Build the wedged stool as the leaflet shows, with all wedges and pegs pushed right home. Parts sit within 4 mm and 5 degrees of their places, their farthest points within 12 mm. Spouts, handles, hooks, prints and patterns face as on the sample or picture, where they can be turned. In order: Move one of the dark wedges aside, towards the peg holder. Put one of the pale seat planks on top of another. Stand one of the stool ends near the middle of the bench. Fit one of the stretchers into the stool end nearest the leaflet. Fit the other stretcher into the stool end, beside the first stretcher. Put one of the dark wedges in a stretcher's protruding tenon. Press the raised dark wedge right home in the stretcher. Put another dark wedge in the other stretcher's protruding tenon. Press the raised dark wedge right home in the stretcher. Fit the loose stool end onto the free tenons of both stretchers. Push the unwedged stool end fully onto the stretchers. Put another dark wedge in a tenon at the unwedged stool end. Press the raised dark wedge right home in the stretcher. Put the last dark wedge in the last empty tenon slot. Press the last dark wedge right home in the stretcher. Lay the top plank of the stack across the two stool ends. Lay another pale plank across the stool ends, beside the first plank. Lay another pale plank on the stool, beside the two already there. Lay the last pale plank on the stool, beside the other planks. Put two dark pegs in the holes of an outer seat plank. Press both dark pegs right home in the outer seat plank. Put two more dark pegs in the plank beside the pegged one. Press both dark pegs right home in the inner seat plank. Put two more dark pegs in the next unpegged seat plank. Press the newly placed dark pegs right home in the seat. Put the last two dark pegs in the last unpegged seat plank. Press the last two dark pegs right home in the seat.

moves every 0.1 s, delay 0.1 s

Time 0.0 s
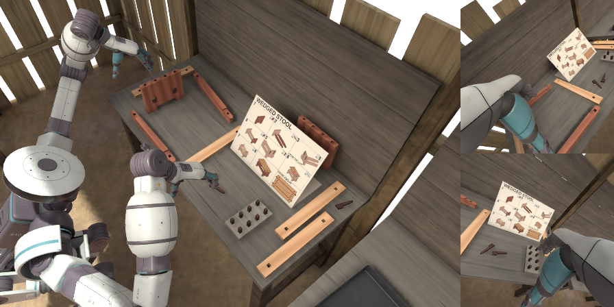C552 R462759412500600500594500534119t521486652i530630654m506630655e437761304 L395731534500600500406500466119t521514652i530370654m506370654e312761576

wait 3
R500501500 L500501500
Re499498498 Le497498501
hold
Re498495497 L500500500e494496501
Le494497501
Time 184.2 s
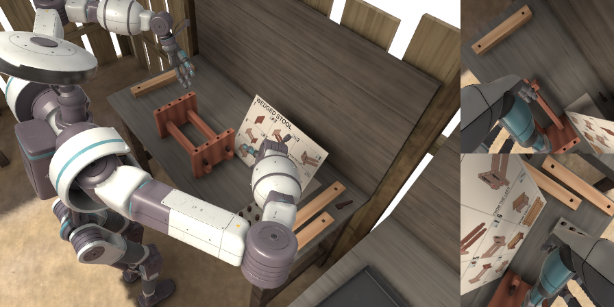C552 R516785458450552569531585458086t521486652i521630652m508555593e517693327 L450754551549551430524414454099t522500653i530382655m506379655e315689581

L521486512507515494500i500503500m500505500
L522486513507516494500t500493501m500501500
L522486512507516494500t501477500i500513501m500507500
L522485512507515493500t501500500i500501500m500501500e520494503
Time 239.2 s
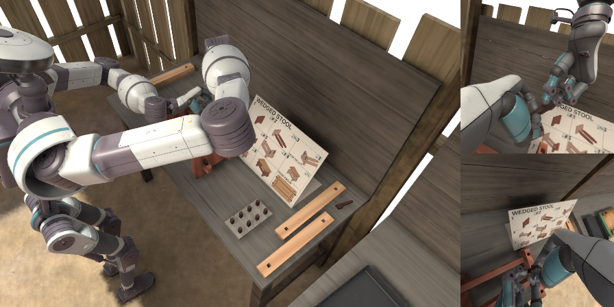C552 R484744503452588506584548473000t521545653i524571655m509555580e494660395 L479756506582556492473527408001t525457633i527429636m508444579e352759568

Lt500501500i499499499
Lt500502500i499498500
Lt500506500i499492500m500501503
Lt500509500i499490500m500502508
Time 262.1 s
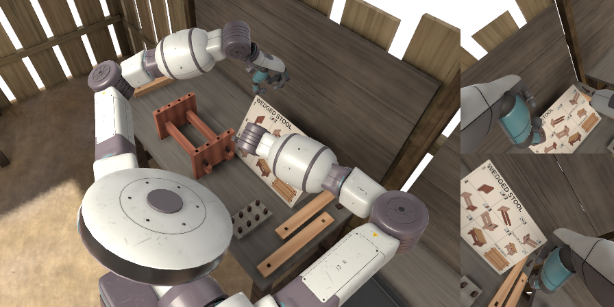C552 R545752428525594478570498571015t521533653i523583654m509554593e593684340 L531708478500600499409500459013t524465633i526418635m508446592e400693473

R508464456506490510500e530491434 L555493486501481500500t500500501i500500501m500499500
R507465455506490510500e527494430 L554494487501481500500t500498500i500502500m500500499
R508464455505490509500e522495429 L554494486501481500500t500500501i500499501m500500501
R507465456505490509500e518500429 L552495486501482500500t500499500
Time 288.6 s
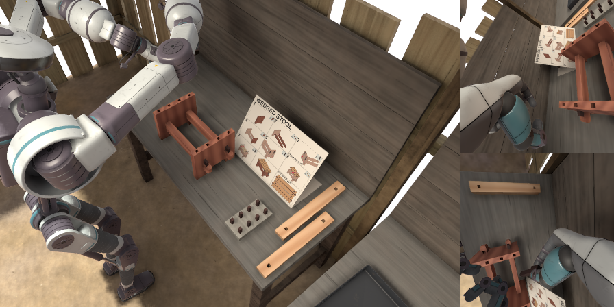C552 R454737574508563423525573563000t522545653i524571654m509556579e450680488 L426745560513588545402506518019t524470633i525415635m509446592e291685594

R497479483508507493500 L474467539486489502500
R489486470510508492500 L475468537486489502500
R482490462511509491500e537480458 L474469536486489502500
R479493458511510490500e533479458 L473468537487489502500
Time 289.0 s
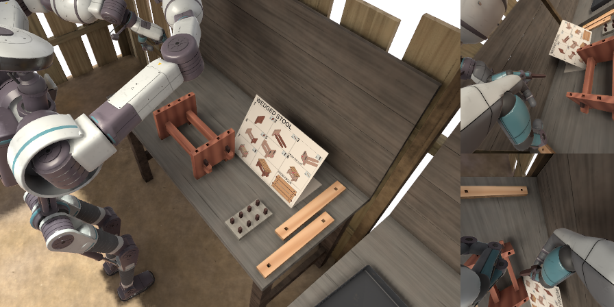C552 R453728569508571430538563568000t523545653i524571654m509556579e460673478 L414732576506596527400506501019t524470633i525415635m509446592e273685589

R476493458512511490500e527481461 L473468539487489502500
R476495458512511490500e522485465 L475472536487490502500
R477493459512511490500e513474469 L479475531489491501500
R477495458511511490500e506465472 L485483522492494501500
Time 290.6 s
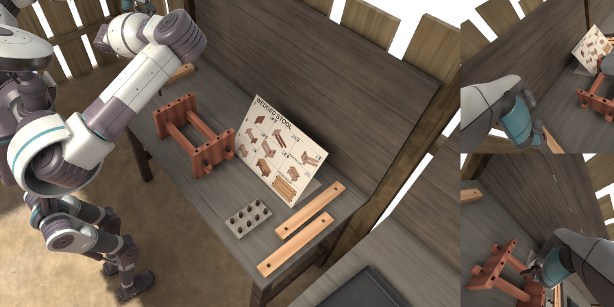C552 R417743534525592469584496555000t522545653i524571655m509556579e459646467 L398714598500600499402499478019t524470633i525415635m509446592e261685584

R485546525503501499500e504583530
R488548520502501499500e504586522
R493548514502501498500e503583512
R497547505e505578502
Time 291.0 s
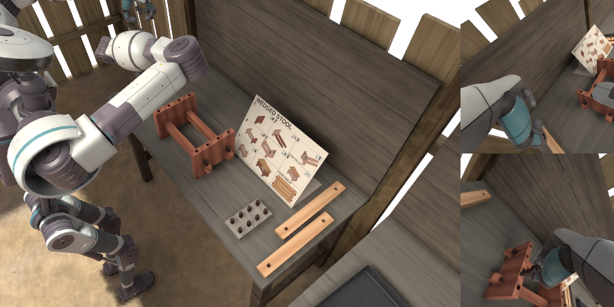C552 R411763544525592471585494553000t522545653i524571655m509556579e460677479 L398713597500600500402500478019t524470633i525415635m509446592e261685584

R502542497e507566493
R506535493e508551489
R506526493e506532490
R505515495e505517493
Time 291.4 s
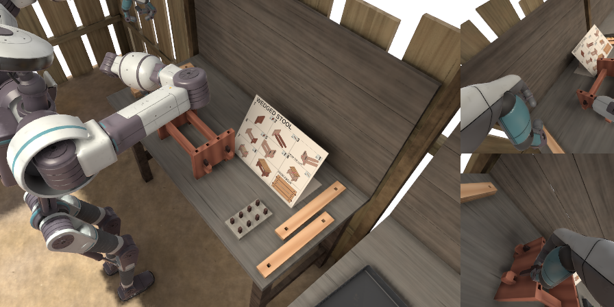C552 R411781544526592471585492552000t522545653i524571655m509556579e462706478 L398713597500600499402500478019t524470633i525415635m509446592e261685584

R503509496t503520493e504511495
hold
hold
hold
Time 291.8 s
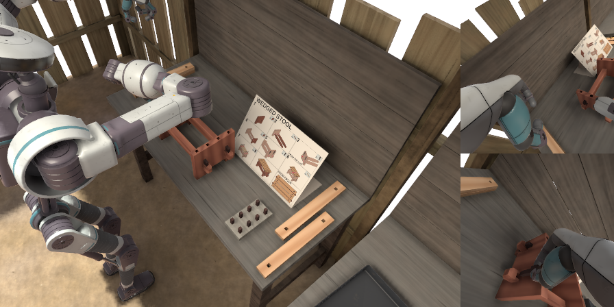C552 R413786542526592471585492552000t522545653i524571654m509556579e463712476 L398713597500600499402500478019t524470633i525415635m509446592e261686584

hold
R501502500 L500500500
R501503499499499500500
R501505499498498500500
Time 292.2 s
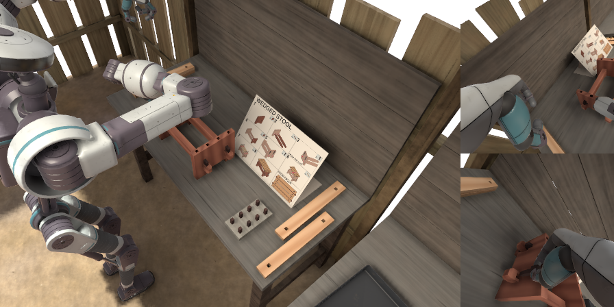C552 R413786543526592471585492553000t522545653i524571655m509556579e463711476 L398713597500600499402500478019t524470633i525415635m509446592e261686584

R501506499498497500500
R501507499498498499500
R501508498
R501508499499499500500
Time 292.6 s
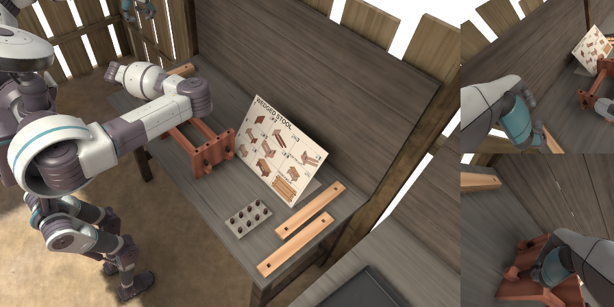C552 R413789542528591470583493555000t522545653i524571655m509556579e463712476 L398713597500600499402500478019t524470633i525415635m509446592e261686584

R501508499
R501506499
R501506498
hold
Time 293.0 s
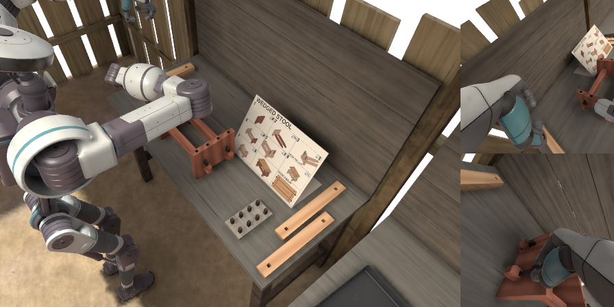C552 R414790542528591469583493556000t522545653i524571654m509556579e463713476 L397713597500600499402500478019t524470633i525415635m509446592e261685584

hold
R500503499t502510497i502489496
R500501500t501500500i500499500
Rt500499500i500501500
hold
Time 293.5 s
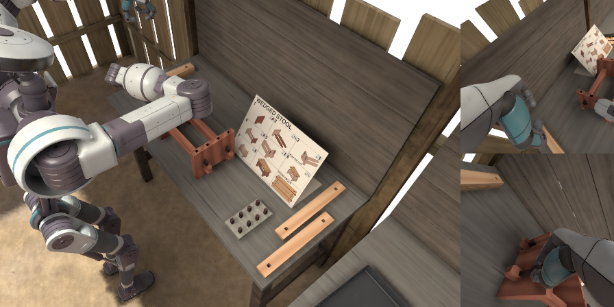C552 R414790542528591469583493556000t521544653i524572655m509556579e463713476 L398713597500600499402500478019t524470633i525415635m509446592e261686584

R500500499t500500499
R500498500t500499500i500501500
R500491500t500495500i499505500m500500501
R500485500t500490500i498510499m500501504
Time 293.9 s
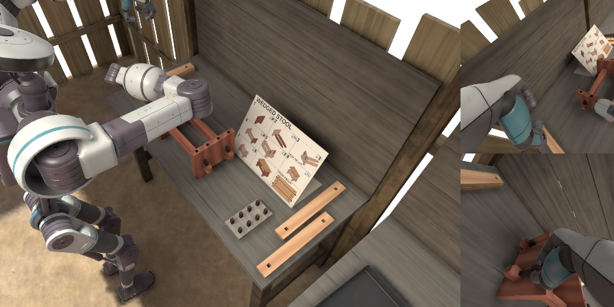C552 R414790542528591469583493556002t521542653i524574655m509556579e463713476 L398713597500600499402500478019t524470633i525415635m509446592e261686584

R500482500t500491500i499508500m500500506e501488500
R499484500m500496507e501488501
R494490496497498501500m500499508
R489498491495495502500m499500506
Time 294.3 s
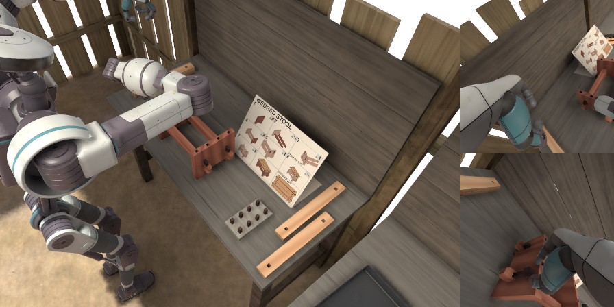C552 R413783542528591469582494556015t521533653i523583655m509553587e464709476 L398713597500600499402500478019t524470633i525415635m509446592e261685584

R490499491495495502500m499502504
R493500493496496501500m500500503
R496501496m500500502
hold
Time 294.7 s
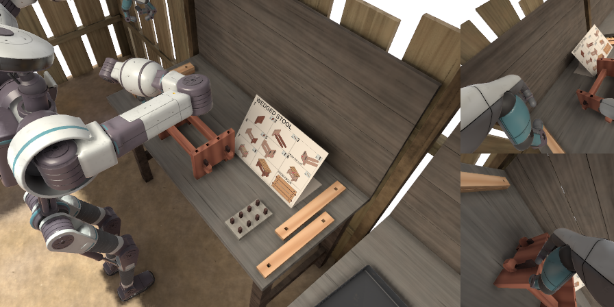C552 R409783538529589465578499562015t522533653i523583655m509554592e464709476 L398713597500600499402500478019t524470633i525415635m509446592e261685584

hold
R500500500500500501500
hold
hold
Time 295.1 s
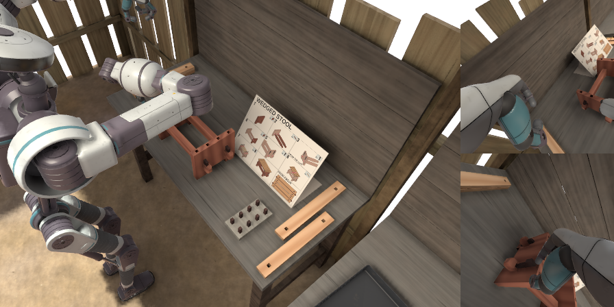C552 R409783538528589465578500562015t521533653i523583655m508554593e464709476 L398713597500600499402500478019t524470633i525415635m509446592e261685584

R499502500
R498504499
R499506499
R500507499
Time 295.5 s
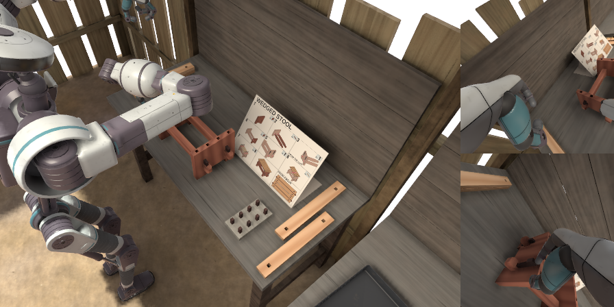C552 R409784538528589465578500562015t521533653i523583655m508554593e464709476 L398713597500600499402500478019t524470633i525415635m509446592e261685584

R500509498
R500512497
R502514497
R503515497i500502501
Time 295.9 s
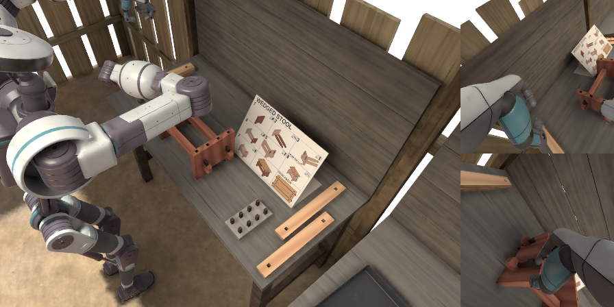C552 R408785537529590466578498562015t521533653i523581654m508554593e463710476 L397713597500600500402500478019t524470633i525415635m509446592e261685584

R503516497
R503517496i499505502e502506497
R504516496i499506502
R504514496i499507502
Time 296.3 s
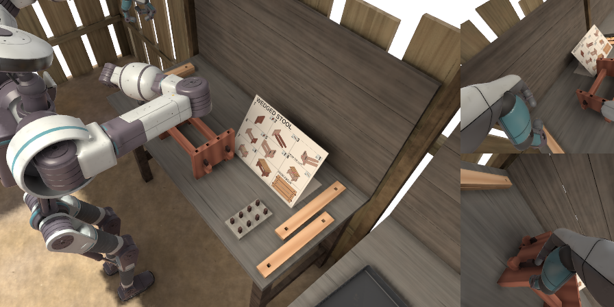C552 R409787537529590467578497562014t521533653i523579654m508554593e463711476 L397713597500600499402500478019t524470633i525415635m509446592e261685584

Ri499508502
Ri499509502
Ri499509502
R504512497497501502500i499510502
Ri498511502
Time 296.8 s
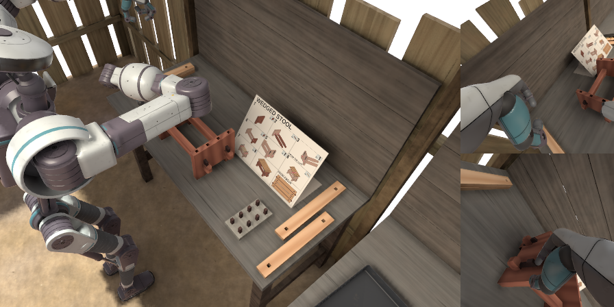C552 R408788537530590467578497563014t521533653i523580654m508554593e463711476 L397713597500600499402500478019t524470633i525415635m509446592e261685584

hold
R505514496i498511502
R505516496
R505519497i499511502
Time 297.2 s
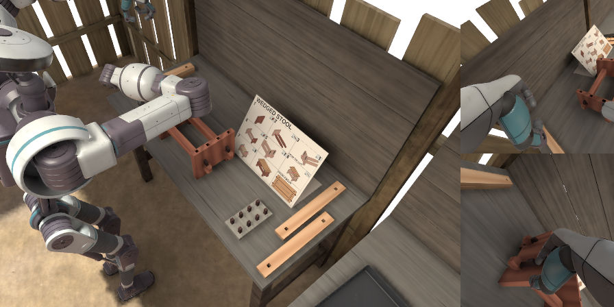C552 R408789537529590467578498562015t521533653i523583654m508555593e463712476 L397713597500600499402500478019t524470633i525415635m509446592e261685584

R505522497i499510502
R505524496
R505525496i499505502
R505529496
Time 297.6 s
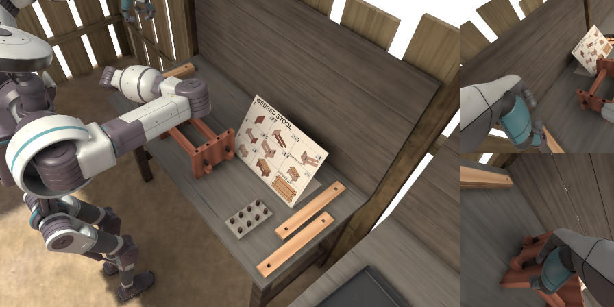C552 R408791537531590468578496563017t521533653i522587655m508555593e463713476 L397713597500600500402500478019t524470633i525415635m509446592e261685584

R506529496i499504502
R507527496e502511495
R508526495i500504501
R507523495
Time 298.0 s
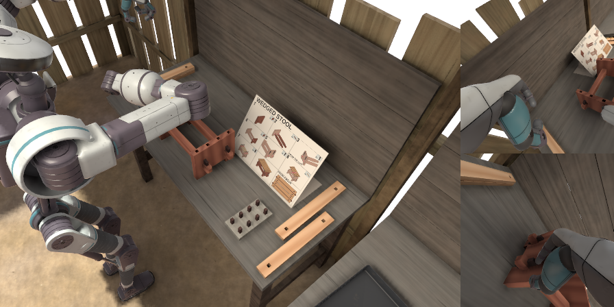C552 R409797537530589467578496563016t521533653i522584656m508554593e462716477 L397713597500600499402500478019t524470633i525415635m509446592e261685584

R506522494
Ri499506501
R507522494
Ri500505500
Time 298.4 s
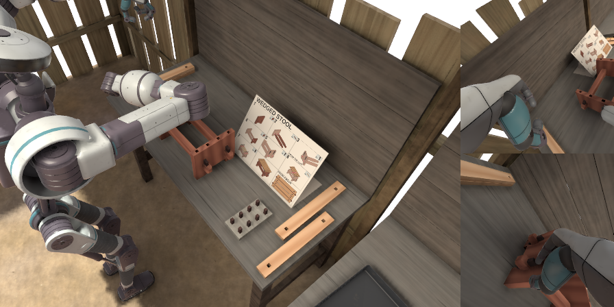C552 R408797537531590468578495563016t521532653i522584655m508555593e461716477 L397713597500600500402500478019t524470633i525415635m509446592e261685584

hold
hold
Lt500503505i499495507m500500506
Lt500514516i500482517m499497525
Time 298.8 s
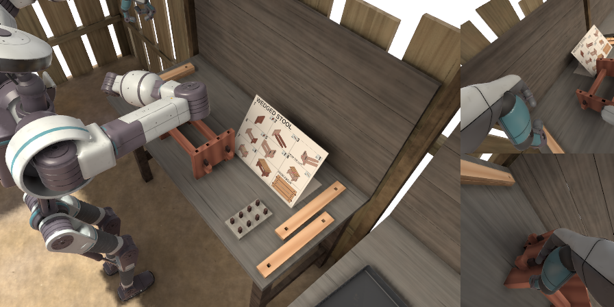C552 R409797537532590469578495563016t521532653i523584654m508555593e462716477 L397713597500600500402500478019t524470633i525414636m509446593e261685584

Ri499505502 Lt502530520i501467518m497472550
Ri499504503 Lt501535512i504468509m497433551
Lt497528502i505478500m499437531
Lt496514498m500459509
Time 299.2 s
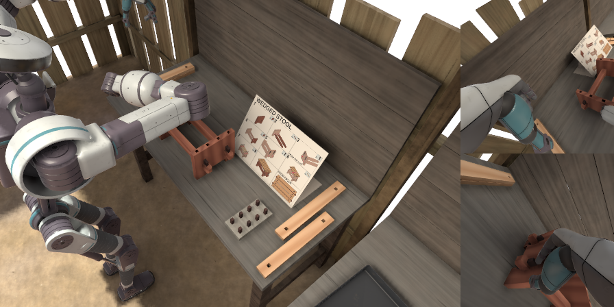C552 R409797537531590469578495563016t521532653i523583655m508554593e462716477 L397713597500600500402500478095t525504654i527377655m505400652e261685584

Li502496499m500481500
hold
Lt500501500
Lt500501500
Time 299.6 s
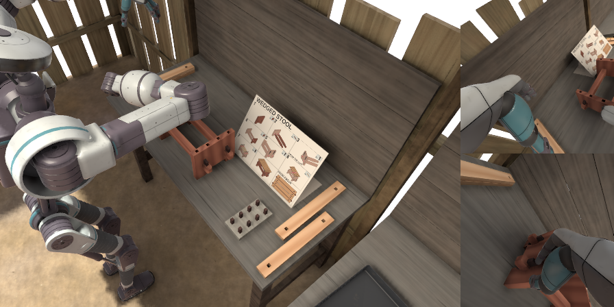C552 R409797537532590469578495563016t521532653i523583655m508554593e462716477 L397713597500600500402500478119t522513652i530371653m505370654e261685584

hold
Ri500505501
R506521494 Lt500498500i500506501m500502500
R506518495496501504500e504514493 L503505504500498500500t500495501i500509501m500506500
R504514496496501503500e504517492 L504509505500495500500t500492501i500511501m500509500
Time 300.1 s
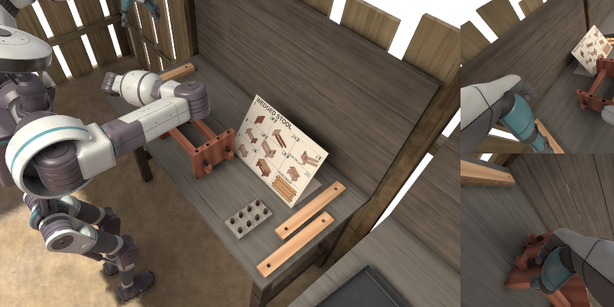C552 R409797537532590469578495563016t521532653i523584655m508554593e462716477 L397713597500600500403500478119t522512652i530375654m505371654e261685584

R502504499497501503500e502518492 L504515507500492501500t500491501i500510500m500510500
R499492502498501502500 L504519509500489501500t499490500i500510500m500510500
R495476507500500501500e498484505 L503526510500485501500t499490500i500510500m500511500
R490462511i500498499e495465512 L501530510501483501500t500490500i500510500m500511500
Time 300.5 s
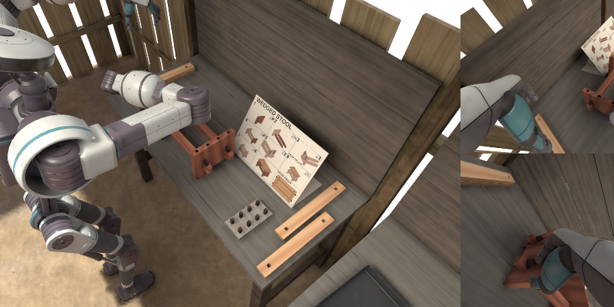C552 R408794538531589468578495562018t521532653i523587656m508555593e462720475 L399719600499600499407499464093t521500653i530389655m506384654e261686584

R489456511501498502500i500496499e499465508 L500532511501482502500t500490500i500505500m500511500
R491454509502496504500e505472500 L501534512501482502500t500495500i500504500m500505500
R496454506504493507500e513463491 L503534512501482502500t500496500m500505500
R500455503506491509500e517442485 L504533511501482502500t500496500
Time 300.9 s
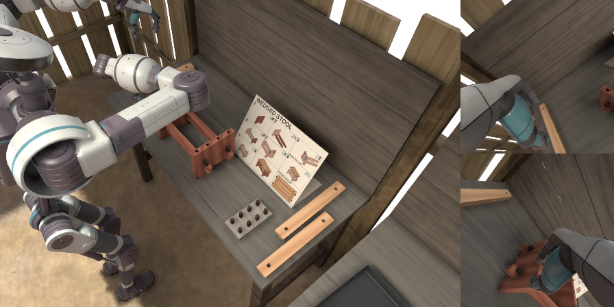C552 R404775543529592472575496566016t521532653i523584655m508554593e462707479 L398732605497600500419497441074t521490653i530397655m506395654e263688585

R501460499506490510500e519442479 L503533510501482502500i500502500m500501500
R500467497505491509500e519464476 L501534510501481502500t500499500i500501500m500501500
R501476498503493507500e516485479 L501533512501481501500t500499500i500501500
R501486500502496505500e511495486 L502533513501482501500i500499500
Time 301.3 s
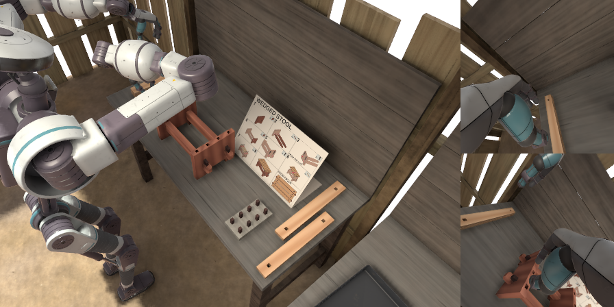C552 R404758543521596484566499575016t521532653i523584655m508554593e469686471 L399745610495600499439496421069t521487653i530398655m506398654e268688587

R501495501501498503500 L502535513501482502500
L502533512501482502500e523500507
L502532511501482502500
L502531511501482502500
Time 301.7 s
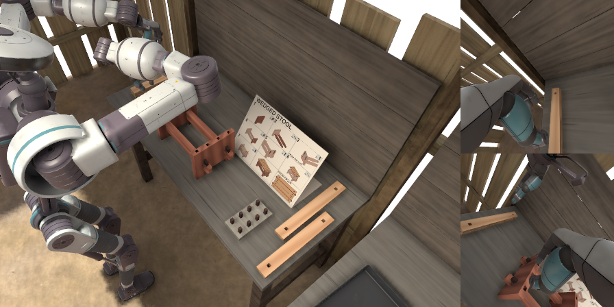C552 R404755544518597486563500577016t521532653i523584655m508554593e472684467 L400759615494600498462496407068t521487653i530398655m506398654e276689590

L501534510501482502500
L502532512501482502500
L502532513501482502500e528505507
L502532512501482502500e529505506
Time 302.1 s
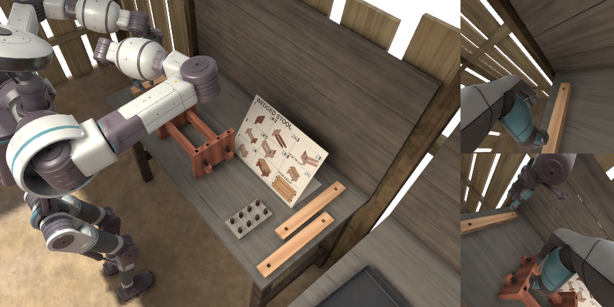C552 R404755543518597486563500577016t521532653i523584655m508554593e472684467 L401772620492600497489496401068t521487653i530398655m506398654e286692593

L502531511501482502500e529508505
L502528511501482502500e529508503
L500534510501482502500e530512503
L501533511501482502500e529513502
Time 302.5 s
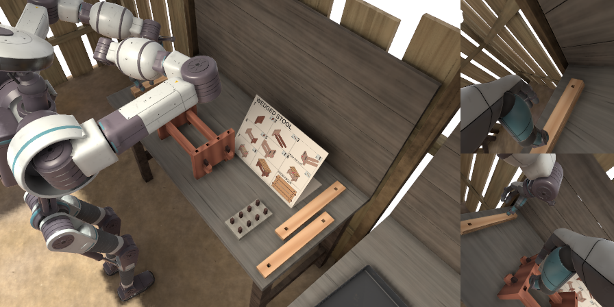C552 R404755543518597486563500577016t521532653i523584655m508554593e472684467 L401785625490599495516497401068t521487653i530398655m506398654e299694595

L502533512500482502500e529514502
L502530512501482502500e529514501
L501531511501483502500e528516500
L502529510501484501500e526515498
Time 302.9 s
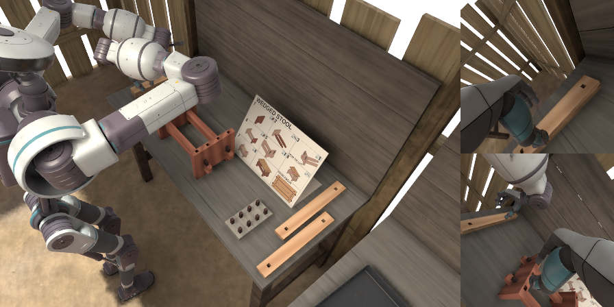C552 R404756543518597486563500577016t521532653i523584655m508554593e472685467 L402799630489599493542498409068t521487653i530398655m506398654e311700596

L501527508501487501500
L500523505501491501500
L500517503
L501510502500498500500
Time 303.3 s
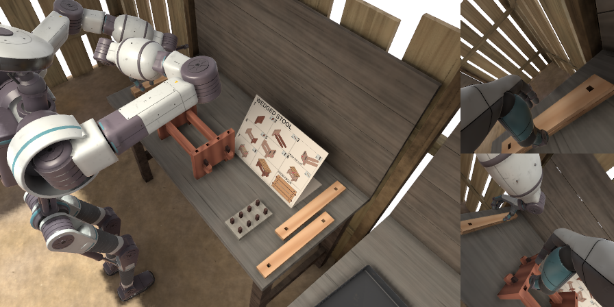C552 R404756543518597486563500577016t521532653i523584655m508554593e472684467 L402809633489599492557499418068t521487653i530398655m506398654e320706595

L500504501
hold
hold
hold
